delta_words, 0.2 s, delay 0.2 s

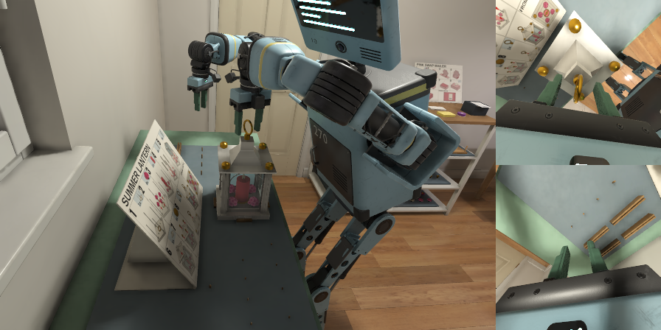R -155 422 1141, 0 100 0, -44 0 -90, 33. L 30 360 815, 0 100 0, 83 0 56, 58. Base. Camera 1514, 4 51 86, 100 -8 0

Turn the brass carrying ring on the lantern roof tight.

R right 0 L right 0 tipaway 0 close 39
